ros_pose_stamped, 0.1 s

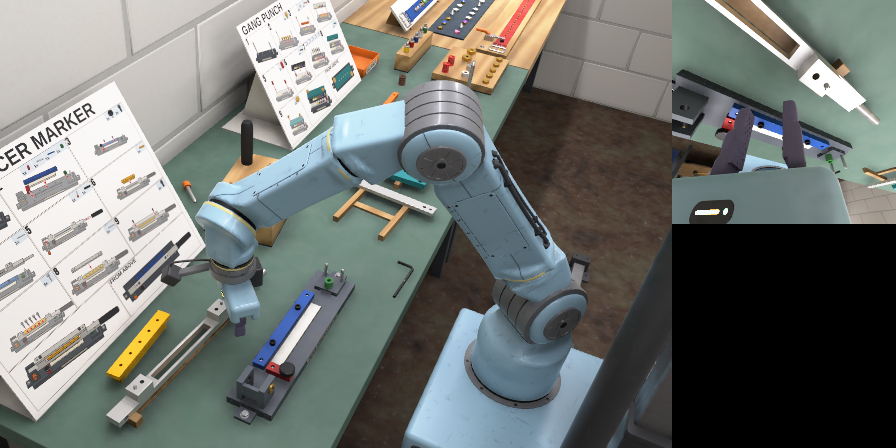R 491 215 926, 0 -1 -100, 72 -70 0, 33. Base. Camera 85 862 1717, 28 -73 -62, -90 -42 9
pose: {position: {x: 0.4912, y: 0.2147, z: 0.9265}, orientation: {x: 0.921, y: 0.389, z: -0.002, w: 0.002}}
gripper: {position: 0.0326}
base: {forward: 0.0000, left: 0.0000, turn_left: 0.000}

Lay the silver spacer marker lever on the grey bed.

pose: {position: {x: 0.5222, y: 0.2599, z: 0.9290}, orientation: {x: 0.850, y: 0.527, z: -0.002, w: 0.000}}
base: {forward: 0.0000, left: -0.0002, turn_left: 0.000}
